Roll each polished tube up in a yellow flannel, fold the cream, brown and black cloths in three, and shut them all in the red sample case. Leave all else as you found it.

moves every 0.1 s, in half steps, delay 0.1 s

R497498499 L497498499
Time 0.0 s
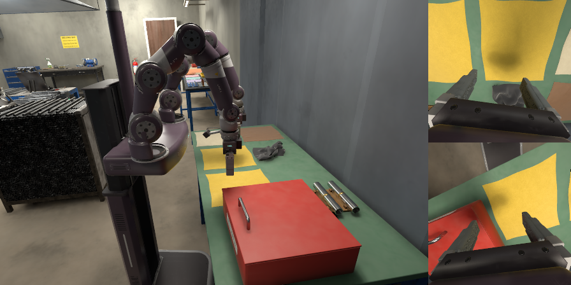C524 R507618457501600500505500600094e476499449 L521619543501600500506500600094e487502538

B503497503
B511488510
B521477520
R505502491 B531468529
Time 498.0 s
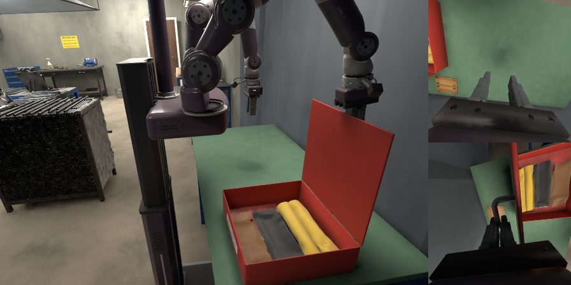C524 R592565409515599502402515486010e537457413 L536582522500600501489499599040e514459518

R431500489
R428504488
R428506488497500503500
R428510488499500507500
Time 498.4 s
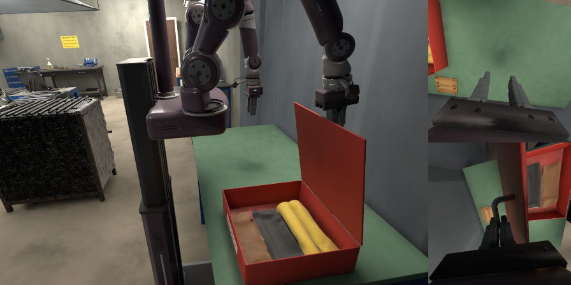C524 R578565407515599502402515486010e529452411 L536582523500600501489499599040e515459518

R430512487497498510500
R430516487498498512497
R433520488498500512504
R433522488499500509500
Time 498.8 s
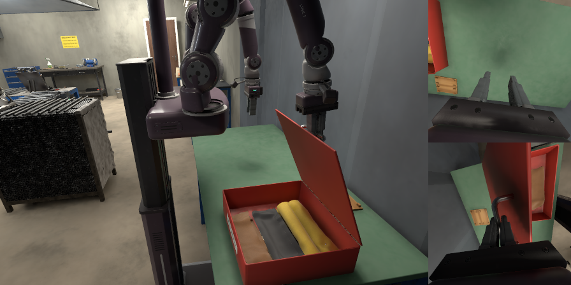C524 R563568405510600501401510486010e524450410 L536582523500600501489499599040e515459518

R435526487499498509500
R435528489499498509500
R440530490499500509500e503516490 Le502500499
R442532489
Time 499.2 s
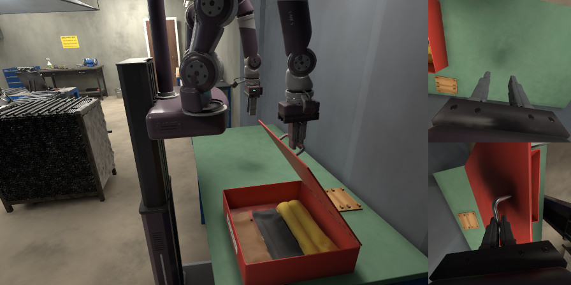C524 R549574403503600500401503486010e525451408 L536582523500600501489499599040e515459518

R444536490
R444540490
R446542489
R451544490
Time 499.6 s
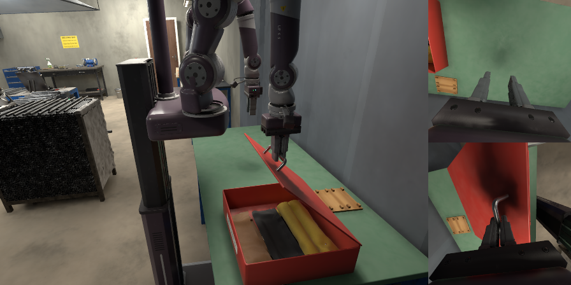C524 R537582401501600500401501486010e527456405 L536582523500600501489499599040e515459518

R453546491501500502500
R456548492
R458552493
R460554492
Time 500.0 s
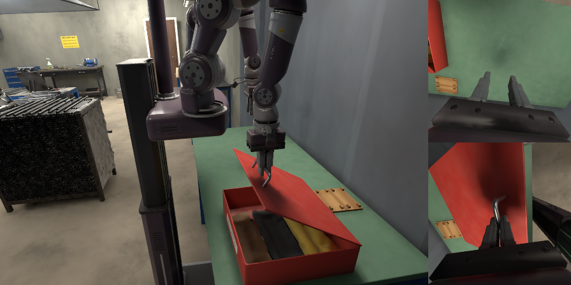C524 R528593400501600500401501486010e533466397 L536582523500600501489499599040e515459518

R465554493
R470552495
R474550495
R477546496
